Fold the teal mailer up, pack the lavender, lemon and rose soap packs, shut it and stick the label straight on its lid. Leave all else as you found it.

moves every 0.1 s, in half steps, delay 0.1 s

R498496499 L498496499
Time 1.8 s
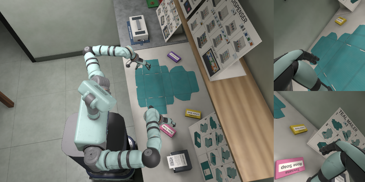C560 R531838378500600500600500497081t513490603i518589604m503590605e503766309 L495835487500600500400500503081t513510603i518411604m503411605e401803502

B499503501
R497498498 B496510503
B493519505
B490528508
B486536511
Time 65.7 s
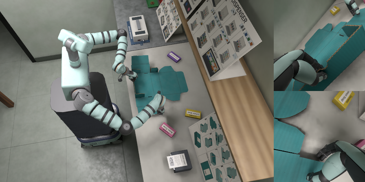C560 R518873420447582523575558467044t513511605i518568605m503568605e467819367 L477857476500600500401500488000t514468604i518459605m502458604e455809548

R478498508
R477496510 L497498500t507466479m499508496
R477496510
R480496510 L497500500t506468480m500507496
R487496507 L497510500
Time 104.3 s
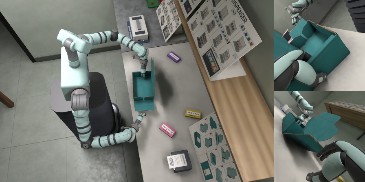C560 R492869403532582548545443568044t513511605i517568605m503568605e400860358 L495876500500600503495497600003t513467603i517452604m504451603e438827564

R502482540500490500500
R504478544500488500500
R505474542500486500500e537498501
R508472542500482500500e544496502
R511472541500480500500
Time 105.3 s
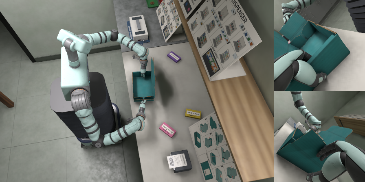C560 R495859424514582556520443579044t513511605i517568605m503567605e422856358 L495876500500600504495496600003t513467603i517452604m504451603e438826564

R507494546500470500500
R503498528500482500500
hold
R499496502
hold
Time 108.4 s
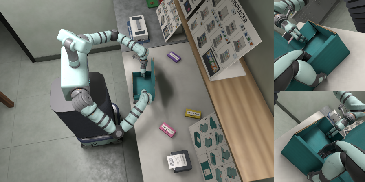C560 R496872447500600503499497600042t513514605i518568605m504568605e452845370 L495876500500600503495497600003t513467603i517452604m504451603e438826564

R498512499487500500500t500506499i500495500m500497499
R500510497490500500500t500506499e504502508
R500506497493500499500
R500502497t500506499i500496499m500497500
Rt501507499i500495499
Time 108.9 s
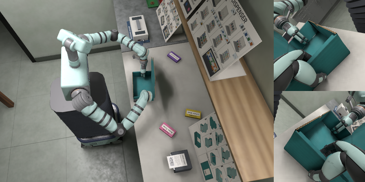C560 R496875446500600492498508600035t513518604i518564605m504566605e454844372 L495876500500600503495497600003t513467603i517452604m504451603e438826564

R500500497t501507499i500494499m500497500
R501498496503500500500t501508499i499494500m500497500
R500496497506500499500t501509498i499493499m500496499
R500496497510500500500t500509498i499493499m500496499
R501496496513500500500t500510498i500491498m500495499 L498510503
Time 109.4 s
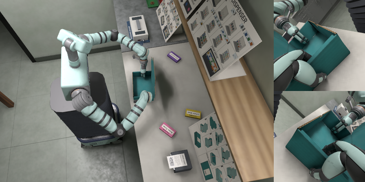C560 R497875445500600493498507600027t513523603i517561605m504563605e453844371 L495876500500600503495497600003t513467603i517452604m504451603e438826564

R501496496513500500500t501511498i500490498
R499496494513500500500t501511497i500490498m500495499
R499496494514500501500t501512497i500489498m500494499
R498496496517500501500t501513496i500487497
R499496494517500501500t501513496i500486496m500492498
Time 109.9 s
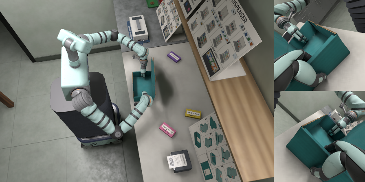C560 R497875445500600506498494600022t513526603i518560605m504561605e449847369 L495876500500600503495497600003t512467603i517452604m504451603e438826565

R499498494517500501500t501514496i499485496m500492498
R499498494517500501500t501515495m500491497
R501496493516500500500t501515495i499484495m500491497
R499496494511500499500t501516495i500484495m500491497
Rt502516494i500484495m500491497
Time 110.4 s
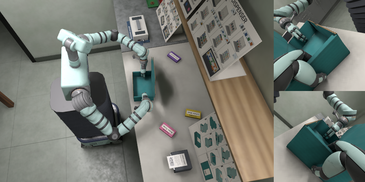C560 R497874444499597522498478597015t513530602i517557605m504558605e444850368 L495876500500600503495497600003t512468603i517452604m504451603e438826565

Rt502515494i499484494m500491497
Rt502516493i499484494m500492497
Rt502517493
Rt502518492i500487495m500495498
R500500500502500501500t502520492m500495499
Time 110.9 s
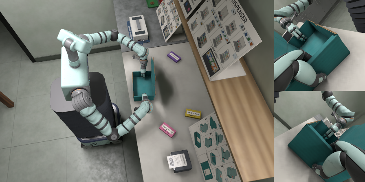C560 R497874443500597524499476597005t513533602i518550603m504551603e443851367 L495876500500600504495497600003t512468603i517452604m504452602e438826565

R500502497504500501500t502521491i499486495
R500500497506500499500t502522490i498485494m500493498
R498498499506500499500t503523488i498482492m500491496
hold
Rt504525487i501481492m501491496
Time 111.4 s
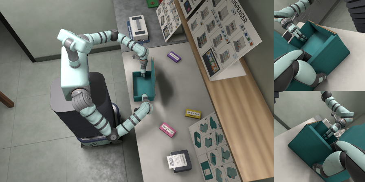C560 R497875443500596526499474596004t513534602i516550604m503551604e442852367 L495876500500600503495497600003t512468603i517452604m504452602e438826565

R501496498
Rt504527485i502480491m501490495
hold
R498496499490500500500t503521490i502485493m500492496
R496498502472500501500t502517493i499489495m500494497
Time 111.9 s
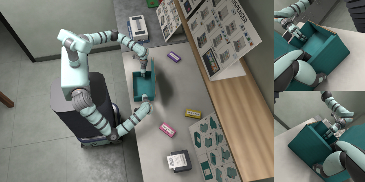C560 R497875443499596526499474596004t513534602i518549604m504550604e442851367 L495876500500600503495497600003t512468603i517452604m504452602e438826564

R495502503464498500500t501513495i498491496
R498504503467498500500t501511496i500492497m500495498e531480512
R499506502476500499500t501509496
R498508499486500499500t501508497i500493498m500496499
R498510499492500501500t500508497
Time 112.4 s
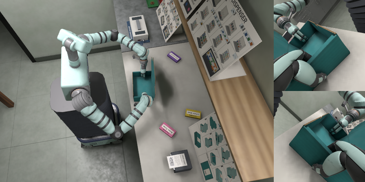C560 R497875443500600500498500600004t513533603i518550604m504551604e450846369 L495876500500600503495497600003t512468603i517452604m504452603e438826564

Rt500507498i499494499
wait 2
Rt501507498
hold
Rt501506498i500495498m500497499 Lt503477489i499517492m500509495
R498504499503500500500t500502499i500498499m500499499 L497504500497500500500t501490496i500508497m500504498
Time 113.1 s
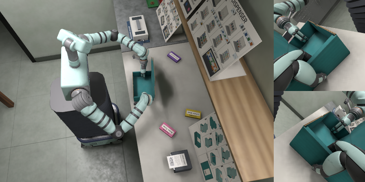C560 R496876443500600497498503600005t512533603i517550605m504551604e451845369 L495876500500600503495497600003t512468603i517452604m504452603e438826564

R498500503506500499500t500499500i500501500m500501500 L494498498494498501500t500501500i499500500m501500500
R498496503504500501500t500499500 L492496497494498501500i498499500m500499500
Rt500499500i500502501m500502501 L494494498t500501500i499498500m500498500
R497492500t500499499i500503500m500503500 L496492499t500500499i500497500m500497500
R497488500t500496500i500505500m500505500 L496488499t500503499i500495500m500495500
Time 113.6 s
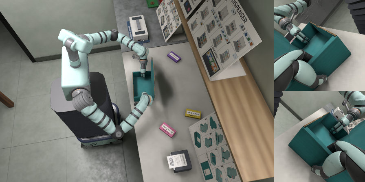C560 R497876443499600500498500600010t512529604i517552605m504552604e450846369 L494875499500600500494500600009t512472604i518450604m504450603e437827565

R498468499506500499500t500491500i500507500m500507501 L497468500496500499500t501509501i500491501m500492502
R497444498510500500500t501489501m500505501 L499444502491500498500t501511501i500493501
R497436495513500500500t501493501 L498436503487500500500t501507501i500495501
R498438493516500500500m500501501 L495438506483500499500m500498501
R494458482532500502500i500501500 L491456518468502498500
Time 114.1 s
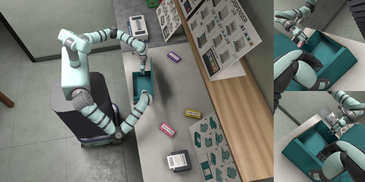C560 R496863443500600508498492600027t513519604i517559605m504559605e452842366 L494863500501600493494507600027t513481604i518442605m504442605e437823568

R489480466549500503500e438544479 L487480533451502497500i500499500
R489494471538500500500 L489494527460500499500m500499500
R494500488516500500500 L495498513483498499500
R500500497
hold
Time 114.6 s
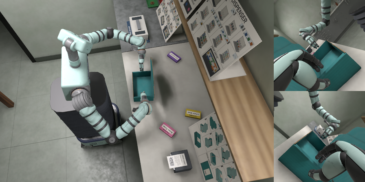C560 R495859439499594534498466594028t513519604i517560605m504559605e442847361 L492858504503594466495534594029t513481604i518441605m504440605e428829573

L498500499
hold
R496498499 L496498499
R494498498 L494500498
hold
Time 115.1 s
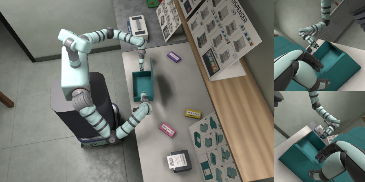C560 R495859438499594534498466594028t513519604i517560605m504559605e442847361 L492859504502594466495534594029t513481604i518440605m504440605e428829573

hold
R500506500 L499506502
R501514498500498500500 L497514500
R500514500 L497512500
R497510500 L497510500
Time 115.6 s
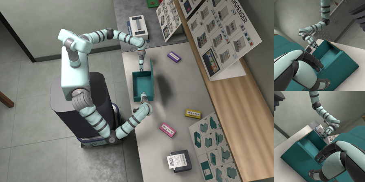C560 R495861438499594534498466594028t513519605i517560605m504559605e441848362 L492861504502594466494534594029t513481604i518440605m504440605e427830573

R498512499 L498510499
R498516499m500500501 L498512499
R499520502 L500516500m500501501
R499522502 L500518500
R500522500m500498502 L500518500
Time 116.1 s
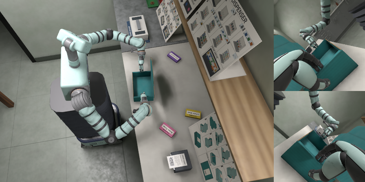C560 R495862438500593536498464593030t513519604i517560605m503561604e441849362 L492862504503594465495535593030t513481604i518440605m503439604e427831572

Lm500502501
Ri500498500m500497503 Li500502500m500503502
Rm500496503
hold
Ri501498500m500496503 Lm500504502
R500518500m500495503 L500514500t500504500i500497500m500499502
R500506500i501497500 L500500500t500509500i501490500m500492502
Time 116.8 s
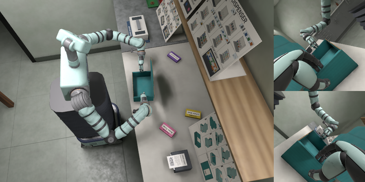C560 R495862438500593536497464593030t513519605i518560605m503561604e441849362 L492862504503593464495536593030t513481604i518440605m503439605e427832572

R500490500i500497500m500495503 L502484501t500515500i501483500m501484502e505480509
R494468501497498500500i499499500 L500460503503498502500t500517500i500478499m501476501
R484446500502496497500i499501500 L497442513503496502500t500514500i500487500m500484499
R458440498511492489500m500501498 L493448538506492505500m500494498
R437446496522488482500m500503498e457518487 L493462563509488507500i500501500
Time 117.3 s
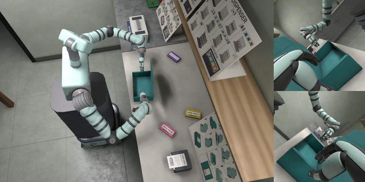C560 R493854438501593537495463593026t513519605i518559605m503557608e442846360 L493854507502594467492533594072t513501604i518417605m504417606e428826575

R418456497530484475500m500503498e435538495 L499478583510482510500
R416466497531482473500e426542500 L507490592510476510500
R446482498521486483500e452526503 L525498585507470508500
L543504572502464507500
L559512548498460506500
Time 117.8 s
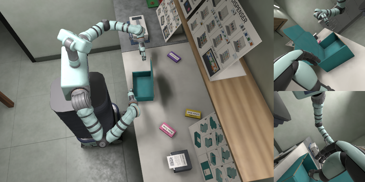C560 R476845438512581557475447581028t513519605i517559605m503560605e427853357 L496850530500597474468524591072t513503604i518419605m504418605e421817583

R500498500 L571516520495458503500
L570516482492464504500
L562516447491472505500
L558516426491478505500
L553514422491482505500
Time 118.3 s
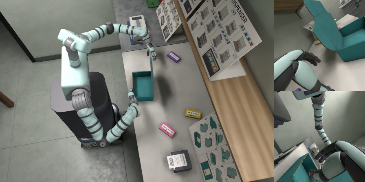C560 R476845438511581557475447581028t513519605i517559605m503560605e427853357 L514855527503595468439527574072t513503604i518419605m504418605e428820577

L531508448
hold
L498498496
hold
L498498499 B501500500
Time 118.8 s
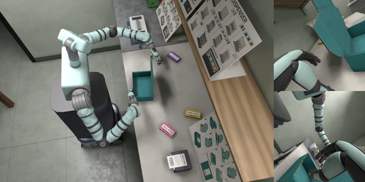C560 R476845438511581557475447581028t513519605i517559605m503560605e427853357 L520857518503594465434528570072t513503604i518419605m504418605e435822571

B509498501
B523493502
B536489502
B543488502
B542489503
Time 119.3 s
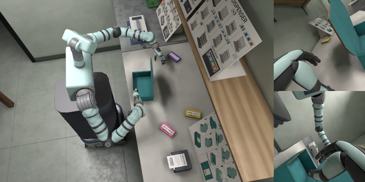C560 R488845437511581557474447581028t513519605i517559605m503560605e437853356 L531857518504594465434529569072t513503604i518419605m504418605e444822569

B534491502
B519494501
hold
hold
hold
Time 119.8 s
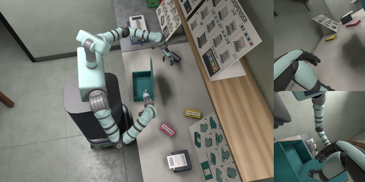C560 R501845436511581557474447581028t513519605i517559605m503560605e452853354 L544857517504594465433528569072t513503604i518419605m504418605e458822569

hold
hold
hold
hold
hold
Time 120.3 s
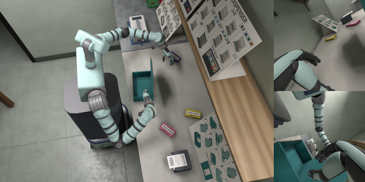C560 R501845436510581557474447581028t513519605i517559605m503560605e453853355 L545858517503594465433528569072t513503604i518419605m504418605e458822568

L494496501500498500500
hold
L499502512500488500500
L495510529499464502500
L491516544499446502500
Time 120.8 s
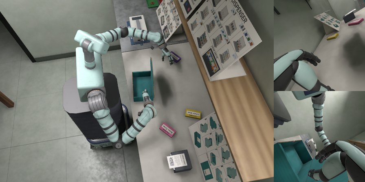C560 R501845436511581557474447581028t513519605i517559605m503560605e452853355 L544858519506594466427528563072t513503604i518419605m504418605e457822569

L489518550499442502500
L494516543499442502500
L504512534498444503500
L524504521498444506500
L545494510498442509500
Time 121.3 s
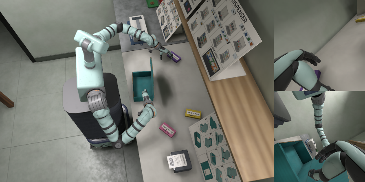C560 R501845436511581557474447581028t513519605i517559605m503560605e452853355 L544863531520594471405525515072t513503604i518419605m504418605e447818578

L557486509497442510500
L556480513497442513500
L542476528496442515500
L526474548495442516500
L513474564494444518500
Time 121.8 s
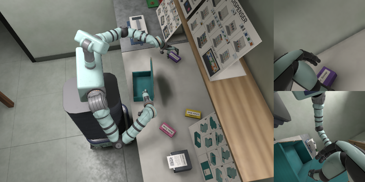C560 R501845436511581557474447581028t513519605i517559605m503560605e452853355 L558859537522595479409513462072t513503604i518419605m504418605e457822569

L506474571492444519500
L502478555493456515500
L500488526499480507500
hold
hold
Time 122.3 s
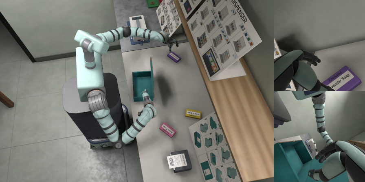C560 R501845436511581557474447581028t513519605i517559605m503560605e452853355 L560855550518596481427500431072t513503604i518419605m504418605e463818566

hold
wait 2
L500496500
hold
L497496500
hold
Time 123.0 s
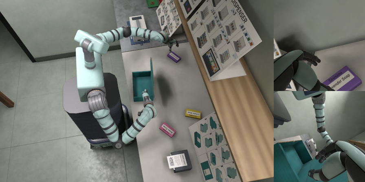C560 R501845436511581557474447581028t513519605i517559605m503560605e452853355 L560855550518597482427500432072t513503604i518419605m504418605e463817565

hold
L501524496
L506552489
L505560487
L506556489
L505550491
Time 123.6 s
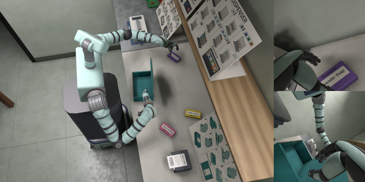C560 R501845436511581557474447581028t513519605i517559605m503560605e452853355 L561866548518597481427500432072t513503604i518419605m504418605e464822562

L502542491
L501532496
L501524496
L500512497
hold
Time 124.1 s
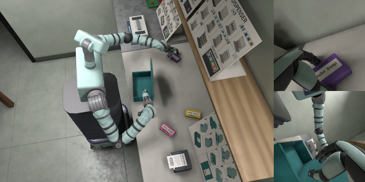C560 R501845436511581557474447581028t513519605i517559605m503560605e452853355 L563877546518597481427500432072t513503604i518419605m504418605e465826558

L497498500
hold
Lt500497500i500504500m500503500
Lt500491500i500506500m500509500
Lt500489500i500506500m500511500
Lt500495500i500506500m500505500
Lt500499500i500501500
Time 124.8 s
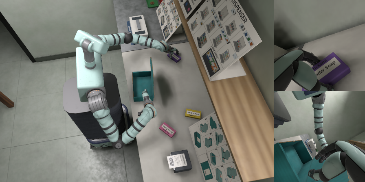C560 R501845436511581557474447581028t513519605i517559605m503560605e452853355 L563877546518597482427501432058t513496604i518425605m504425605e465827557

Lt501486500i499509500m500505500
Lt502470496i499518499m500510499
Lt503461491i499525497m500514498
Lt502464491m500513498
Lt502465492m500514498
Lt502470494i500521498m500512499
Lt501475496i500518498m500510499
Lt500482498i500513499m500507499
Lt500487499i500510500m500505500
L497494500t500490500i500507500m500504500
L496480502
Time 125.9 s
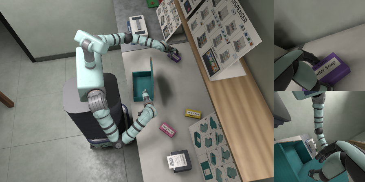C560 R501845436511581557474447581028t513519605i517559605m503560605e452853355 L563877546518597482427501432055t513494605i518427605m504426605e465827557

L496462502t501483498i500511499m500507499
L493446502t501474496i499516499m500509499
L489434507t502466493i499521497m500512498
L485432509499502502500t502469494i499519498m500511498e497470523
L479436507498502503500t502472495i500518498e494468523
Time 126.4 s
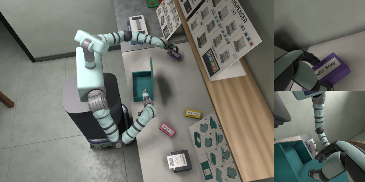C560 R501845436511581557474447581028t513519605i517559605m503560605e452853355 L561866547518597482427501431054t512494604i518427605m504427605e464823561

L465450503498502506500t502476497i500516499m500509499
L447464499497506510500t502479497i500514499m500508499
L426480490495508516500t501481498i499512499m500507499
L411492486494510521500t501483499i499511500
L406500484494510523500t501484499i500510500m500506499
